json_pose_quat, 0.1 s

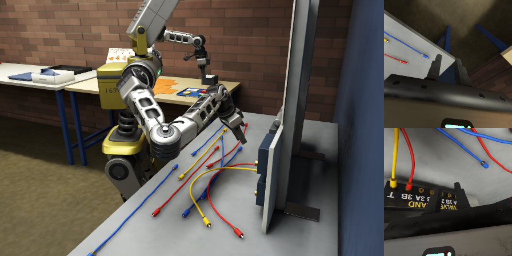R 431 -206 117, 46 16 -87, -33 94 0, 29. L 312 430 205, 14 0 -99, -1 100 0, 28. Base. Camera 264 -1227 569, -1 93 -37, 100 1 -1
{"right": {"position": [0.431, -0.206, 0.117], "rotation": [0.248, -0.163, 0.954, 0.044], "gripper": 0.029}, "left": {"position": [0.312, 0.430, 0.205], "rotation": [0.069, -0.003, 0.998, 0.001], "gripper": 0.028}, "base": [0.000, 0.000, 0.000]}

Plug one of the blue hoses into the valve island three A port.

{"right": {"position": [0.434, -0.178, 0.114], "rotation": [0.247, -0.241, 0.936, 0.066]}, "left": {"position": [0.312, 0.430, 0.204]}}
